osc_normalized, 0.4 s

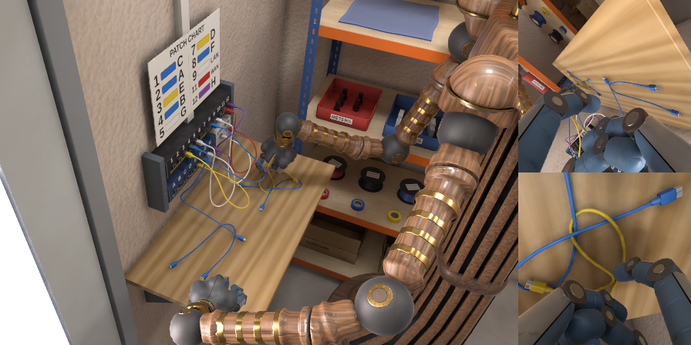R 623 -112 57, 20 -24 -95, 61 -73 31, 0, tips 0 21 148, 27 0 179, 0 -24 105, -27 0 179. L 553 517 156, 3 -82 -57, -1 57 -82, 0, tips 0 -21 146, 20 0 179, 0 24 105, -20 -1 179. Base. Camera 266 1226 1254, 22 -72 -66, -94 -34 5

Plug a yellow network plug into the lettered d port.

[0.014, -0.009, -0.143, 0.076, 0.064, -0.002, 1.00, 0.000, -0.003, 0.011, 0.000, 0.000, 0.000, 0.000, 0.000, 0.000, 0.000, 0.000, 0.000, 0.000, 0.000, 0.000, 0.000, 0.000, 0.000, 1.00, 0.000, 0.000, 0.000, 0.000, 0.000, 0.000, 0.000, 0.000, 0.000, 0.000, 0.000, 0.000, 0.000, 0.000, 0.000]
